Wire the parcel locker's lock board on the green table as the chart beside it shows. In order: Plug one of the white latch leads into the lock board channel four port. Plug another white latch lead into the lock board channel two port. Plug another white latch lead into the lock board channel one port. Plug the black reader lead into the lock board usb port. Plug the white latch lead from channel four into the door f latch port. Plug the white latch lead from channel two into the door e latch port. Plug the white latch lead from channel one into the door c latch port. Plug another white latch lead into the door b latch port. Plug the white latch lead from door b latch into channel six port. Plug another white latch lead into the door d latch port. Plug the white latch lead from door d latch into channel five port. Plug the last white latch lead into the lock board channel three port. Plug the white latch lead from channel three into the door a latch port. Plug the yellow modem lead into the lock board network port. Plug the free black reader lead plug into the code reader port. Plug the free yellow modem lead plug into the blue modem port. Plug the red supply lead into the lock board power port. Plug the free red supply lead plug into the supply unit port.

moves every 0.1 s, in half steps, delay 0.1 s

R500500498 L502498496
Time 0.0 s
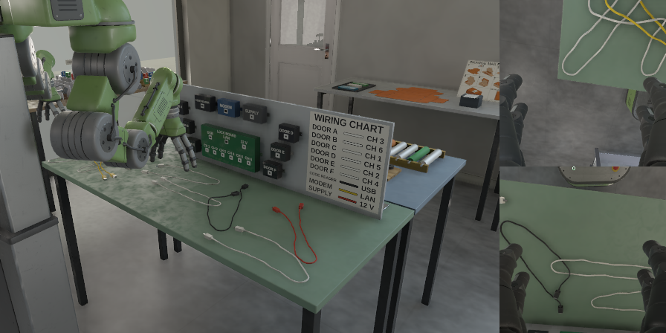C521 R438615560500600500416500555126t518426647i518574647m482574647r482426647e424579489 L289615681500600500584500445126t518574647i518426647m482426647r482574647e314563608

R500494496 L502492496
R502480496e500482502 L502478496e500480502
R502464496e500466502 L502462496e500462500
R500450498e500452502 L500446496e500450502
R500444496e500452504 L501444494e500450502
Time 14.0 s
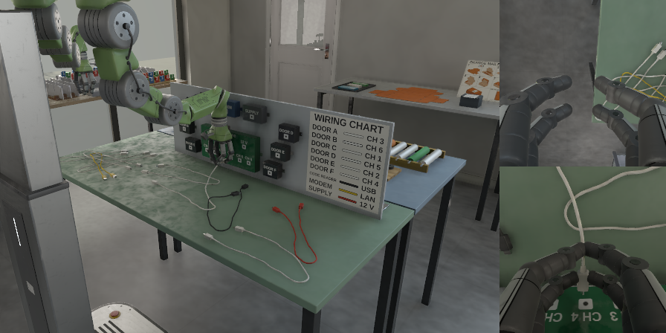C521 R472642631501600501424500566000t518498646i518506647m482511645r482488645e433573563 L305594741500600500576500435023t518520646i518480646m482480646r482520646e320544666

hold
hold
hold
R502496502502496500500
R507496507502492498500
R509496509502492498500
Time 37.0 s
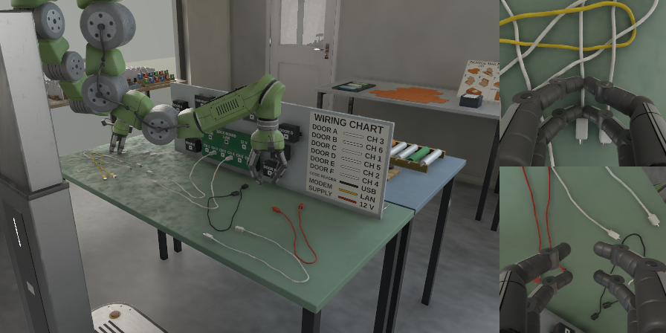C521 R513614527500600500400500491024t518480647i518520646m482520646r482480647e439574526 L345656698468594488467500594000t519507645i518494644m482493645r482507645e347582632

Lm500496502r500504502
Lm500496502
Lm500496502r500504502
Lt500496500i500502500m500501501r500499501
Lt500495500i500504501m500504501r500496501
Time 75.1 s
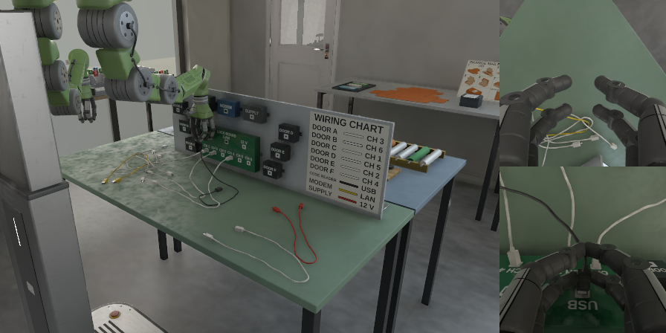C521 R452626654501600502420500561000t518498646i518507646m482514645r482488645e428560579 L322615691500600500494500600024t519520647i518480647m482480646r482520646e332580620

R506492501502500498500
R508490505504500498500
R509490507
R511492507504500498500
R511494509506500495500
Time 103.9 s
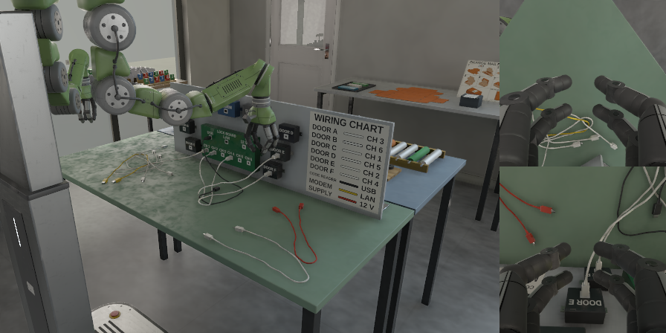C521 R510610578502600502418500557024t518480647i518520647m482520647r482480646e441567541 L322615691500600500494500600024t519520647i518480647m482480646r482520646e332579620

R502506385496464502500
R508510385496460502500
R512512386498458502500
R510514389498458500500
R511512397498460500500
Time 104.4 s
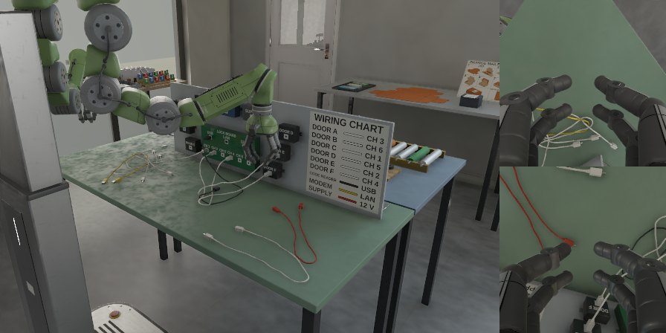C521 R510612552500600501405500531024t518480647i518520647m482520647r482480646e439570533 L323615691500600500494500600024t519520647i518480647m482480646r482520646e332579620

R510510407498460500500
R509508423500464500500
R507508439500470498500
R504506457498478498500
R502502474498486500500
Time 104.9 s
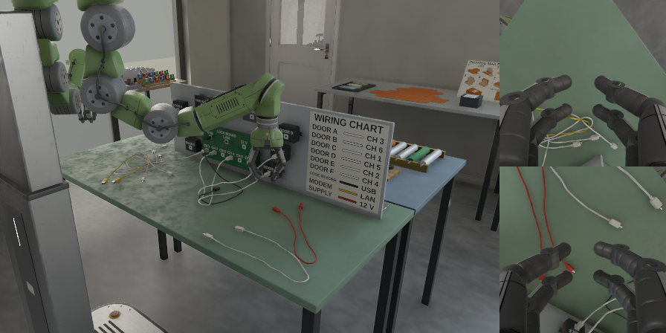C521 R513615530500600501400500498024t518480647i518520647m482520647r482480646e439574527 L323615691500600500494500600024t519520647i518480647m482480646r482520646e332579620

R501500486
R499498494500498500500
hold
hold
B501501500
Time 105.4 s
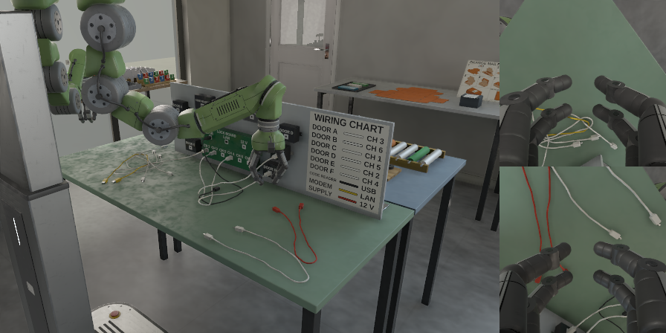C521 R513615526500600501400500492024t518480647i518520647m482520647r482480646e440574526 L323615691500600500494500600024t519520647i518480647m482480646r482520646e332579620

B504508500
B510521500
B518535500
B523546499
B526551499
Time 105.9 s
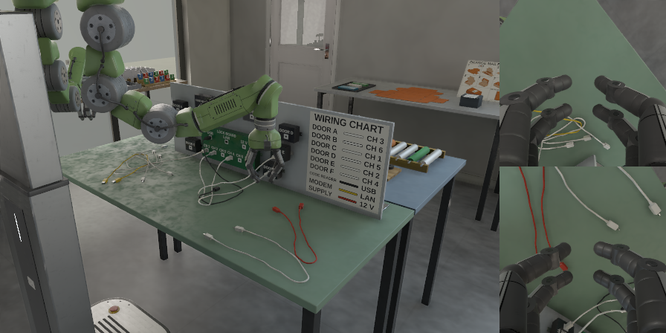C521 R509615538500600501400500492024t518480647i518520647m482520647r482480646e434574538 L318614703500600501494499600024t519520647i518480647m482480646r482520646e327579633

B525549499
B521540500
B514528500
B506513500
hold
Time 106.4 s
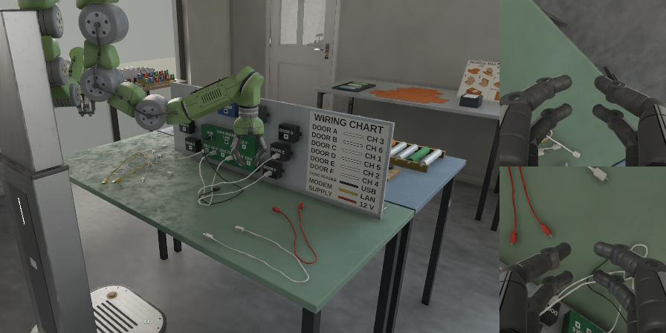C521 R500614559500600500400500492024t518480647i518520647m482520647r482480646e427574557 L309616725501600499494501600024t519520647i518480647m482480646r482520646e319579651

hold
hold
hold
hold
hold
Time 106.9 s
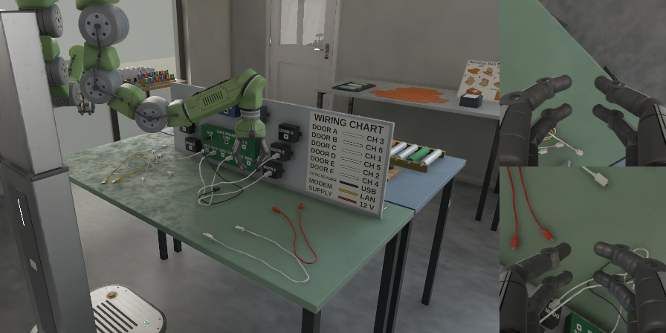C521 R501615556500600501400500492024t518480647i518520647m482520647r482480646e427574556 L310614722500600500494500600024t519520647i518480647m482480646r482520646e319579651

hold
hold
hold
hold
L510500497500498500500
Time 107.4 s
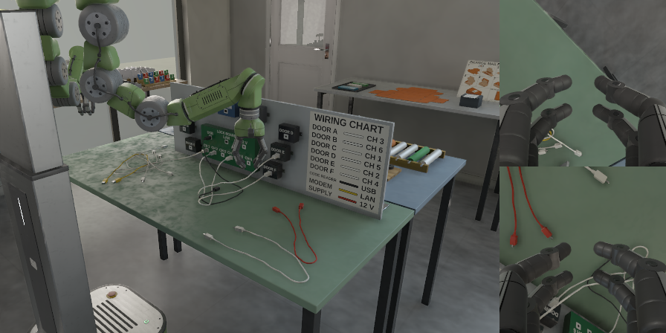C521 R500615557500600501400500492024t518480647i518520647m482520647r482480646e427574557 L310615722500600500494500600024t519520647i518480647m482480646r482520646e319579651

L520504500500494500500
Re500502500 L536508499500486500500e513494491
L554512495500480500500
L574514491500474500500
L590516492502468500500
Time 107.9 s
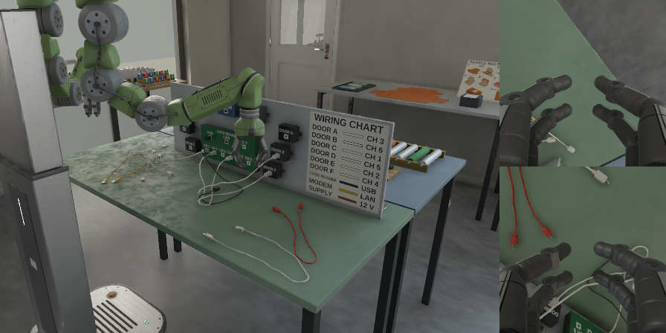C521 R500615558500600501400500492024t518480647i518520647m482520647r482480646e427575557 L321617722500600500481500598024t519520647i518480647m482480646r482520646e323579649

L604518493502466500500
L612522492500464500500
L616522492500464498500
L616522494500464498500
L616520494500464498500
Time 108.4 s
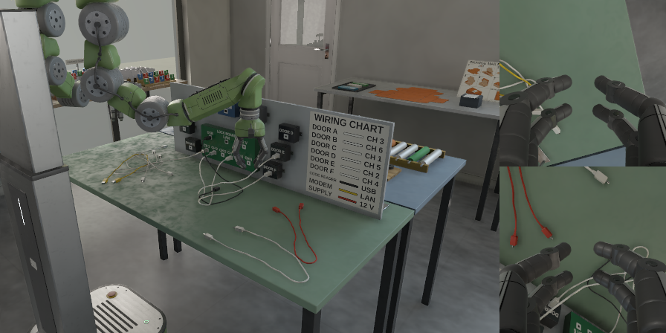C521 R501615557500600501400500492024t518480647i518520647m482520647r482480646e427575557 L350623720499600500451500587024t519520647i518480647m482480646r482520646e330579648

L616522494500462498500
L616522494502466498500
L614524494502470498500
L606526497500476498500
L594530500500482498500
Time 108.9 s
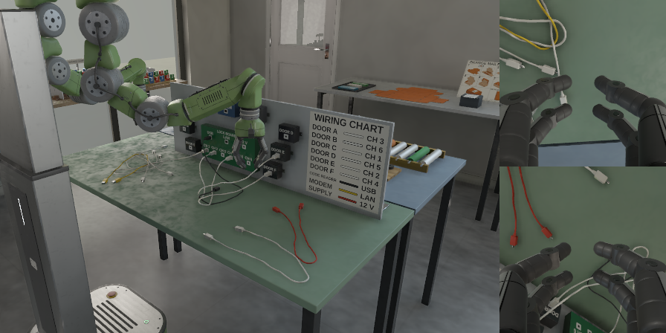C521 R501615557500600501400500492024t518480647i518520647m482520647r482480646e427575557 L380629719499600500428499570024t519520647i518480647m482480646r482520646e341576653

L571534504
L551536506502496498500
L527530506
L510522505
L500512502
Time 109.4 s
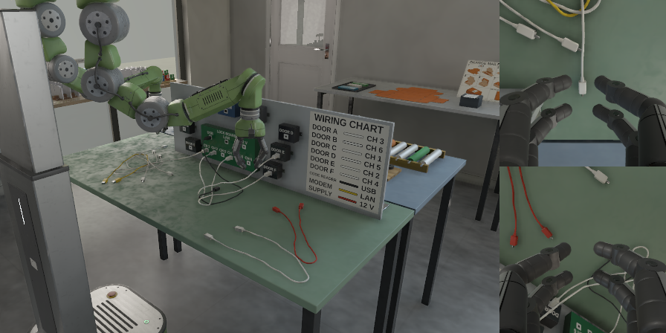C521 R501615557500600501400500492024t518480647i518520647m482520647r482480646e427575557 L392637720499600500425499566024t519520647i518480647m482480646r482520646e348575657

L496504502
L496500500
hold
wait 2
L496500500
hold
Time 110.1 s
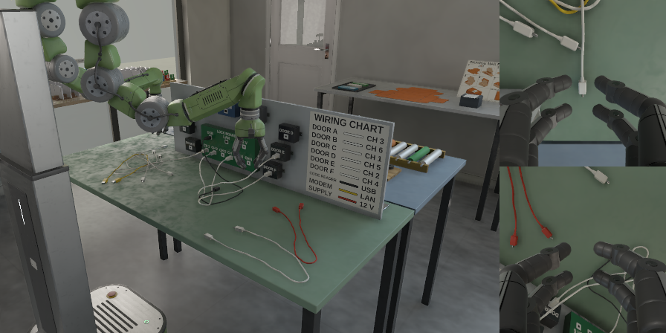C521 R501615557500600501400500492024t518480647i518520647m482520647r482480646e427575557 L392638720500600500425499566024t519520647i518480647m482480646r482520646e348575657

hold
hold
L498506498500498500500
L498516498
L498528500500496500500
L500540500500496500500
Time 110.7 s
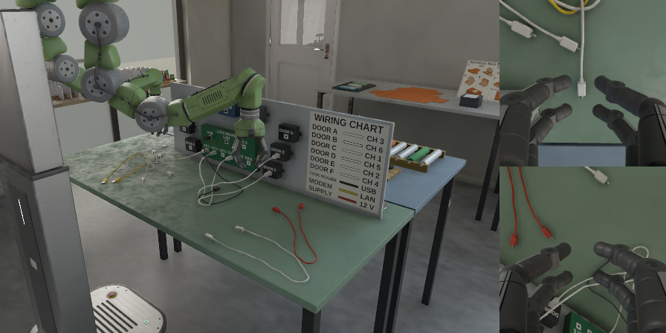C521 R501615557500600501400500492024t518480647i518520647m482520647r482480646e427575557 L392640720500600500424499566024t519520647i518480647m482480646r482520646e348576657

L500552500500496500500
L500558500
L498556500500498498500
L498548498
L498534498
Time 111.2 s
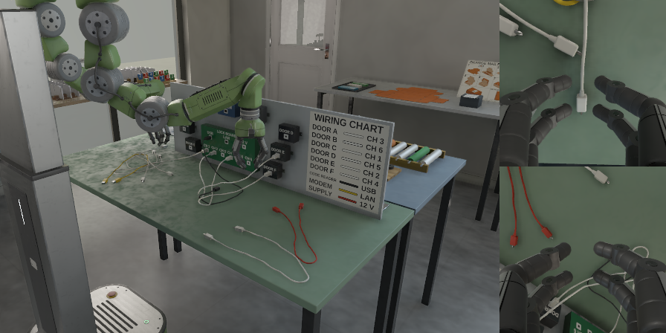C521 R501615557500600501400500492024t518480647i518520647m482520647r482480646e427575557 L392654720500600499423500563024t519520647i518480647m482480646r482520646e349577659

L498520498
L498510500
hold
L498502498
hold
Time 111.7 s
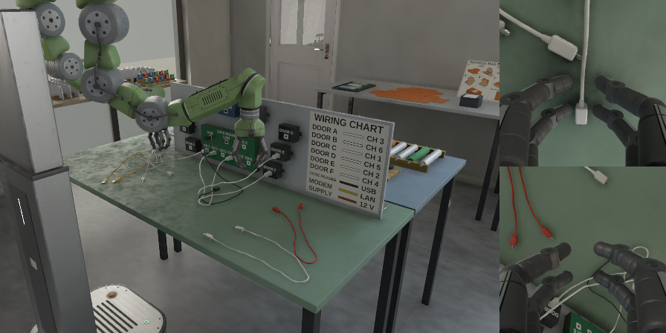C521 R501615557500600501400500492024t518480647i518520647m482520647r482480646e427575557 L392658721500600500423500563023t519520647i518480646m482480646r482520646e349577659

Lt500497500i500502500m500502500r500498500
Lt500495500i500504500m500504500r500496500
hold
Lt500495500i500504500m500504500r500496500
Lt500495500i500504500m500504500r500496500
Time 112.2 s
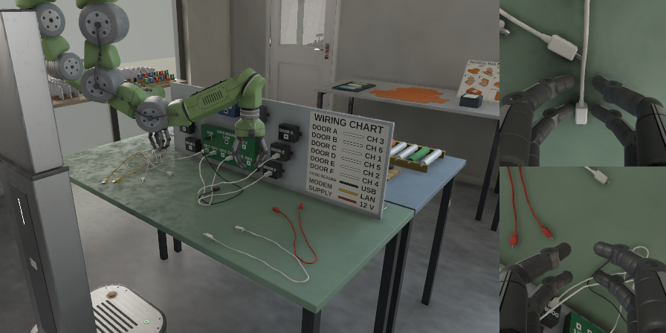C521 R501615557500600501400500492024t518480647i518520647m482520647r482480646e427575557 L392658721500600500423500563016t519516647i518483646m482483646r482517646e349577659

Lt500495500i500504500m500504500r500496500
Lt500495500i500504500m500504500r500496500
Lt500495500i500504500m500500501r500498500
Lt500495500i500504500m500499500r500501500
Lt500495500i500505500
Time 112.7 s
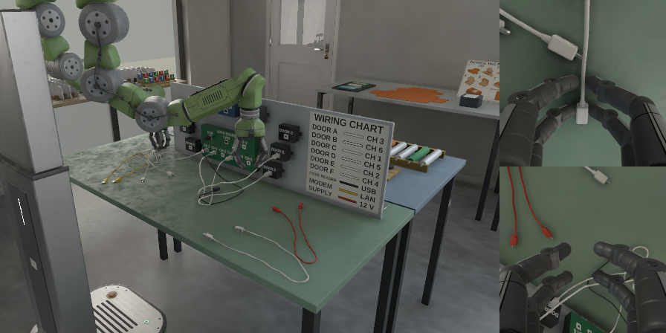C521 R501615557500600501400500492024t518480647i518520647m482520647r482480646e427575557 L392658721500600500423500563004t519508647i518489646m482486647r482514647e349577659

Lt500495500i500505500
Lt500494500i500505500
Lt500495499i500504499
Lt500485492i500521490m500519492r500481492
Lt500473482i500538475m500537479r500464479
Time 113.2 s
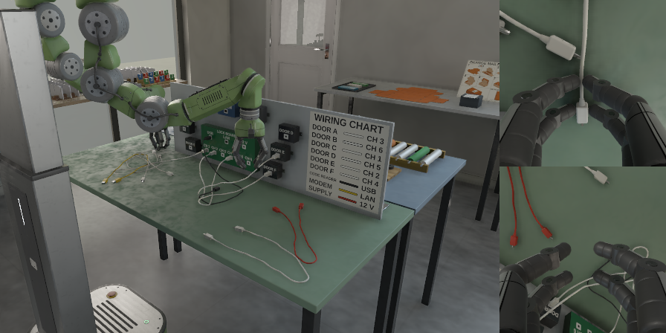C521 R501615557500600501400500492024t518480647i518520647m482520647r482480646e427575557 L392657721500600500423500563001t519506648i518489648m482485647r482515647e349577659

Lt500464473i500548461m500546466r500454466
L498502496m500544467r500456467
L496494496t500465475
L496480496
L498460498
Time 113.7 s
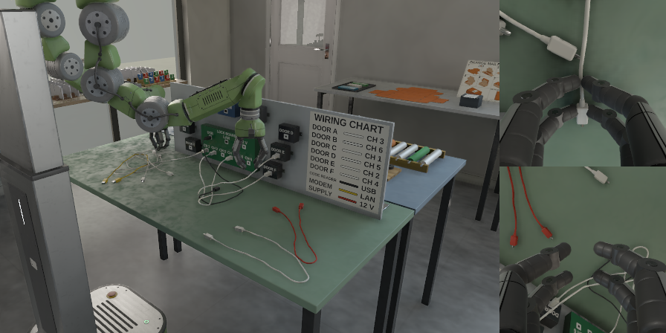C521 R501615557500600501400500492024t518480647i518520647m482520647r482480646e427575557 L392657720500600500423500563000t518505647i518490647m482488645r482511645e349577658

L497442494
L492430477
L488424457
L484438431
L482460411
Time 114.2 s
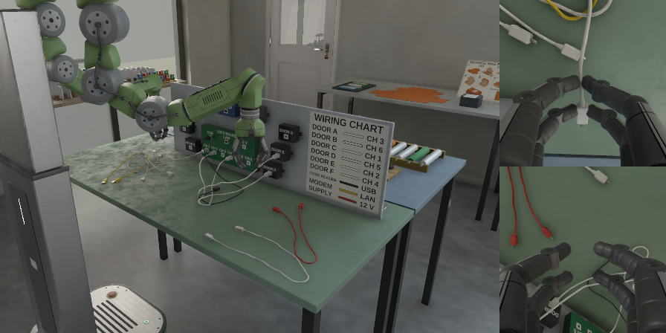C521 R501615557500600501400500492024t518480647i518520647m482520647r482480646e427575557 L391641715500600501423500563000t518505647i518490647m482488645r482511645e344578650

L479484399498502500500
L479500395
L483510395
L487512395
L499510396498502500500
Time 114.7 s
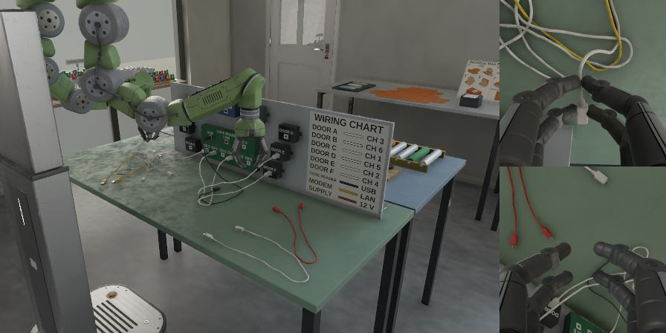C521 R501615557500600501400500492024t518480647i518520647m482520647r482480646e427575557 L387639689500600501423500564000t518505647i518490647m482488645r482511645e332582631

L509508397
L525506401
L544504408
L563500422
L579496441498502500500
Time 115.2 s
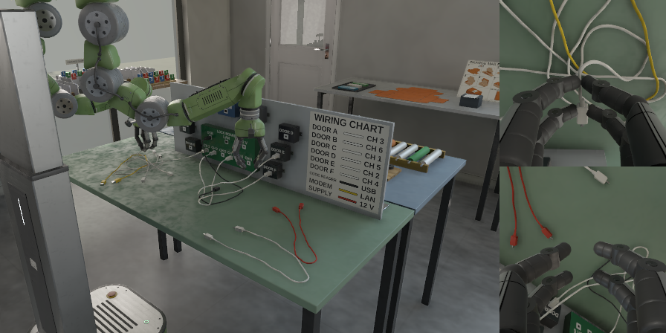C521 R501615557500600501400500492024t518480647i518520647m482520647r482480646e427575557 L393640664500600501424500565000t518505647i518490647m482488645r482511645e328582624

L592492474500502498500
L595492506
L585504535
L573520548500500498500
L555528549
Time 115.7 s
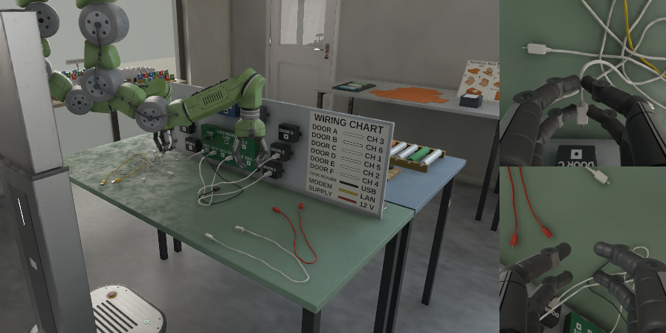C521 R501615557500600501400500492024t518480647i518520647m482520647r482480646e427575557 L416641663500600501424499565000t518505647i518490647m482488645r482511645e347579632

L540526545502500496500
L525516536
L514506525
L505500512
L500498504
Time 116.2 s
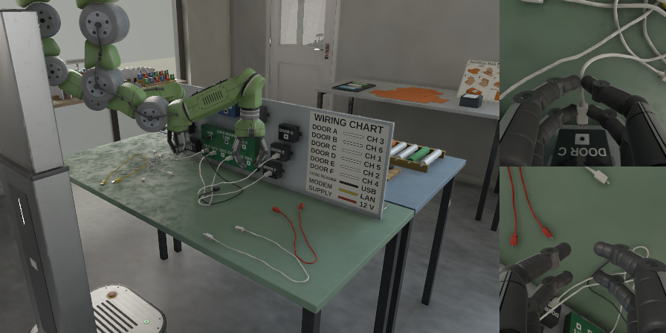C521 R501615557500600501400500492024t518480647i518520647m482520647r482480646e427575557 L425645672501600501424500565000t518505647i518490647m482488645r482511645e355578637

hold
hold
hold
L501498506506504497500
L505498512508508495500
L505498512506508495500
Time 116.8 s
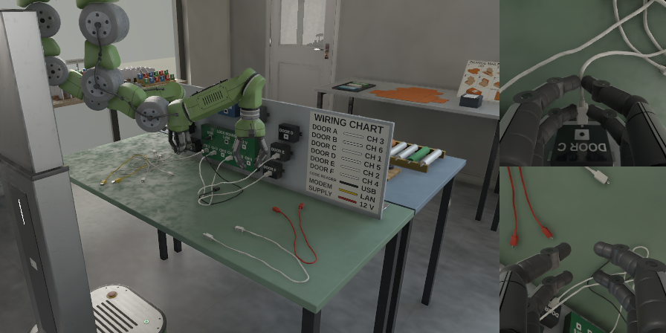C521 R501615557500600501400500492024t518480647i518520647m482520647r482480646e427575557 L425645673502600503426499567000t518505647i518490647m482488645r482511645e354578637

L505498510
L505498508
L505498508
L505496508502500498500
L505496508
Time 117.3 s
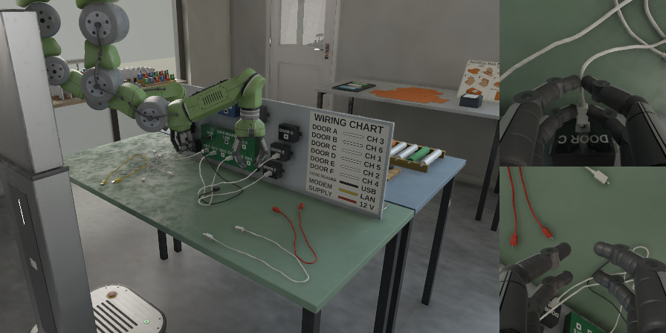C521 R501615557500600501400500492024t518480647i518520647m482520647r482480646e427575557 L427645675504600505427499569000t518505647i518490647m482488645r482511645e355578637

L505496508502500498500
L505496510502500496500
L505498510504500496500
L507498509
L507498509504500498500
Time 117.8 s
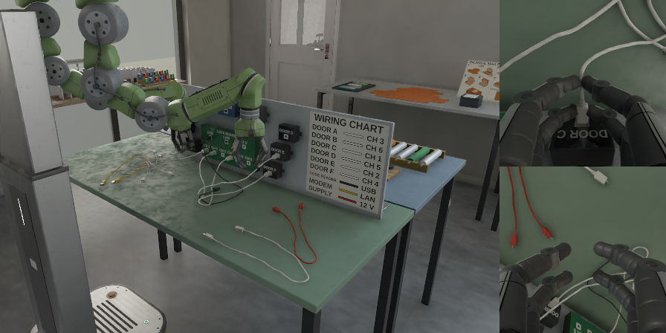C521 R501615557500600501400500492024t518480647i518520647m482520647r482480646e427575557 L428645677506600507427500569000t518505647i518490647m482488645r482511645e356578638

L507496509504498496500
L507496511
L509496513504500496500
hold
Lm500544468r500457468
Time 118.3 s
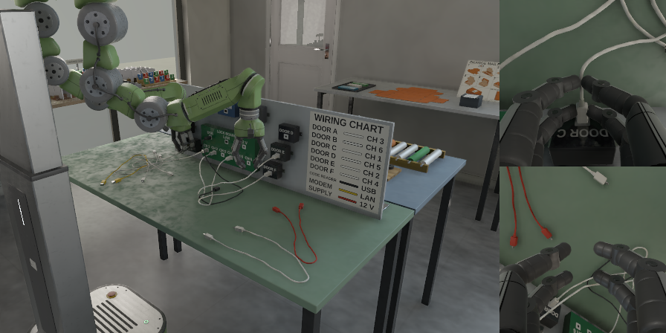C521 R500615557500600501400500492024t518480647i518520647m482520647r482480646e427575557 L428645677507599509427499569000t518505647i518490647m482488645r482511645e355578637

hold
hold
L505496508
L500498502
L498498498
L496498498
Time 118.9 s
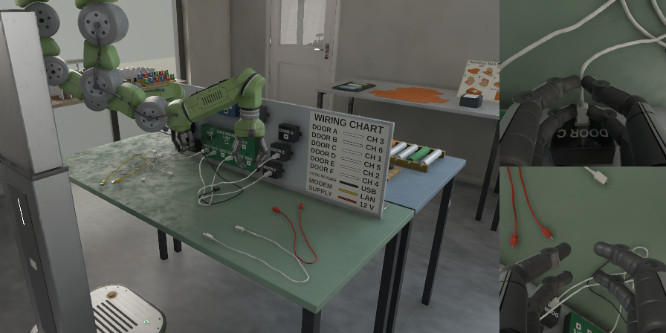C521 R501615557500600501400500492024t518480647i518520647m482520647r482480646e427575557 L428645677508599509427500569000t518505647i518490647m482488645r482511645e354579637

L496498498
hold
hold
hold
hold
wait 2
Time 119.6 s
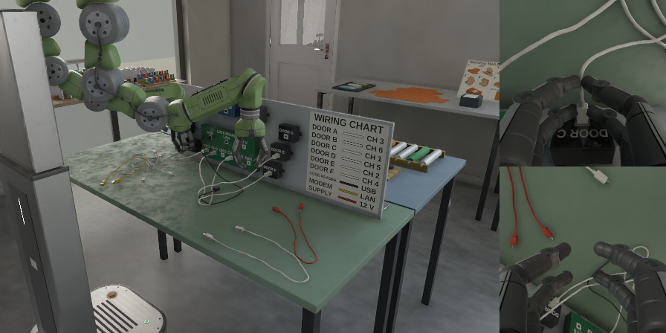C521 R501615557500600501400500492024t518480647i518520647m482520647r482480646e427575557 L428645677508599509427500569000t518505647i518490647m482488645r482511645e354579636

L496498498
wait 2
Lt500469478i500544467m500540472r500460472
Lt500486490i500526485m500524488r500477488
L498496498t500507498i500500497m500501499r500499499
Lt500514500i500490500m500492501r500508501
L498496500t500515500i500487500m500491501r500509501
L496494500t500512501i500487502m500491501r500509501
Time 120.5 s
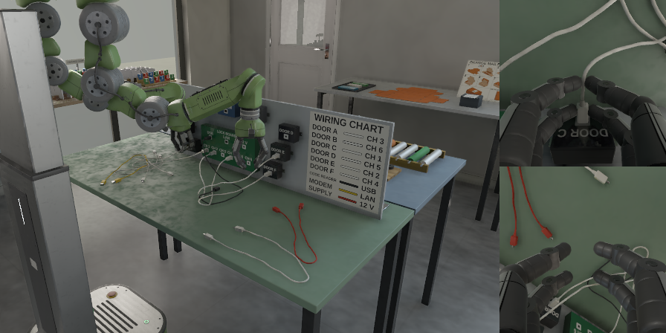C521 R501615557500600501400500492024t518480647i518520647m482520647r482480646e427575557 L428645677508599509427500569005t519511645i518490645m482486646r482514646e354579636

L494488497498500500500t500504500i500495500m500496500r500504500
L489482491t500499500i500499500m500499500
L482470483496500504500i500501500m500501500r500499500
L473458472494500505500
L460446457494498505500
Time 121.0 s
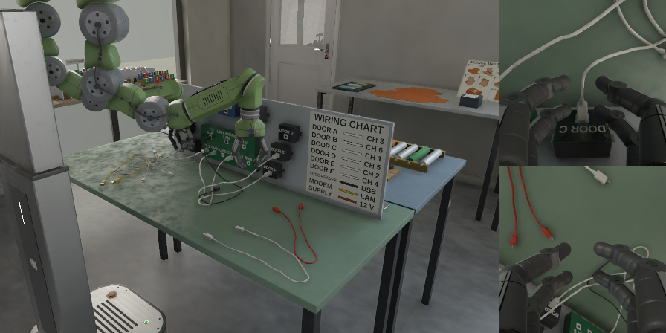C521 R501615557500600501400500492024t518480647i518520647m482520647r482480646e427575557 L426640674506600507427500569025t519520646i518480646m482479647r482521646e351578635

L444446453493492507500r500499500
L428456482491474507500
L418470521491452507500
L421486557492430505500
L433496578494414503500
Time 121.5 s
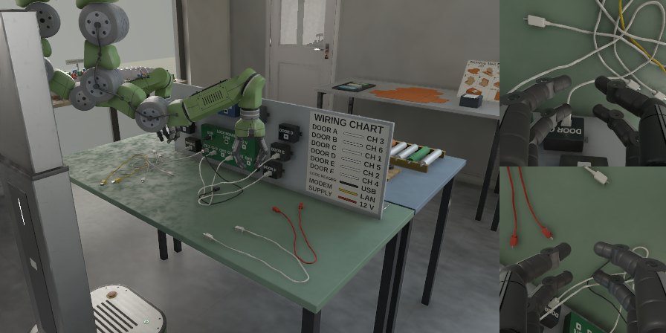C521 R501615557500600501400500492024t518480647i518520647m482520647r482480646e427575557 L412630669502600502416501555024t519520646i518480646m482480647r482520646e343577632

L440502590496406502500
L444506591498406502500
L447510587500416502500
L451516579502430500500
L457524562502456500500
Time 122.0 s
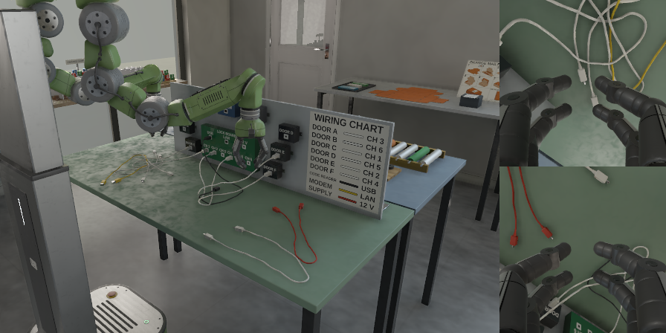C521 R501615557500600501400500492024t518480647i518520647m482520647r482480646e427575557 L396631693500600499403500474024t519520646i518480646m482480647r482520646e341574640

L466528545502478500500
L480528526
L493526509502498500500
hold
L498504498
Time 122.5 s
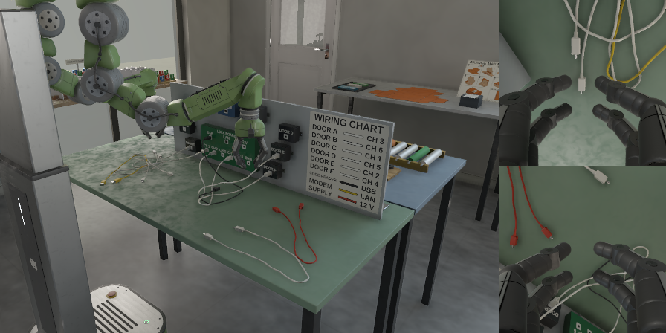C521 R501615557500600501400500492024t518480647i518520647m482520647r482480646e427575557 L390638701500600500409500459024t519520646i518480646m482480647r482520646e341575642

hold
hold
hold
hold
L500500500
hold
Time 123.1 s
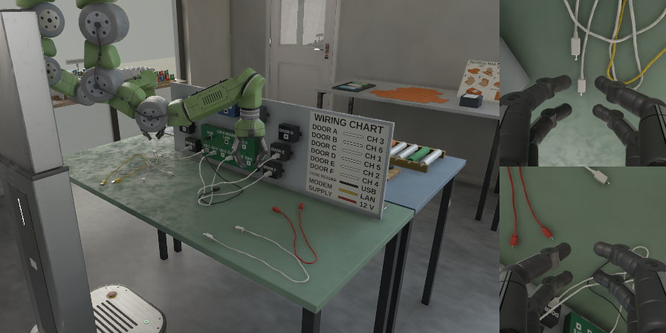C521 R501615557500600501400500492024t518480647i518520647m482520647r482480646e427575557 L390638701500600500409500459024t519520646i518480646m482480647r482520646e340575642

hold
hold
L498504500492500497500t500499500i500502500m500502500r500498500
L498512502481500492500t500494498i500510497m500510497r500490497
L496526504471500489500t500499500i500502499m500503499r500498499
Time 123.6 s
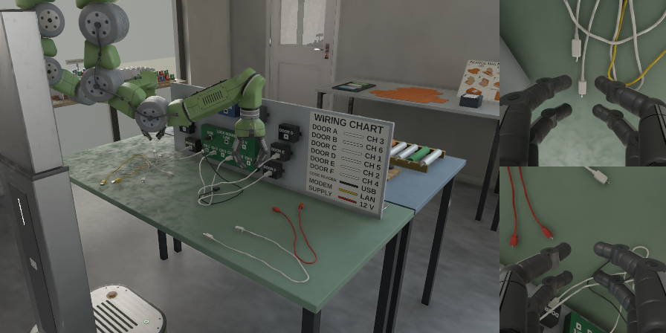C521 R501615557500600501400500492024t518480647i518520647m482520647r482480646e427575557 L391639701503600494409500459021t519519646i518482646m482482646r482518646e341575644

L497536506465500485500t500493498i500510497m500510497r500490497
L497546506467500485500t500502502i500496502m500496502r500504502
L496552504471500487500t500502501e511502551
L496552500483500491500m500494502r500506502
L496546500493500495500
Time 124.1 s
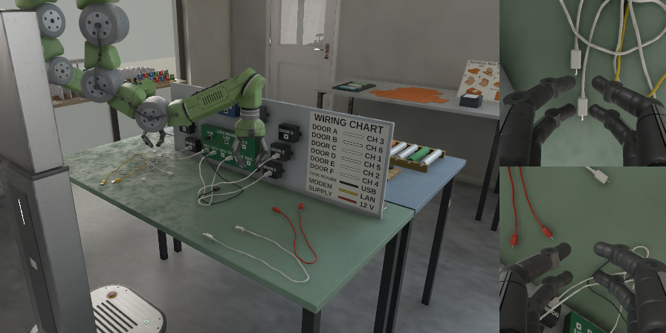C521 R501615558500600501400500492024t518480647i518520647m482520647r482480646e427575557 L391651702513594468409499460020t519518647i518483647m482483647r482517647e344574657

L498532498
L498522498
hold
hold
hold
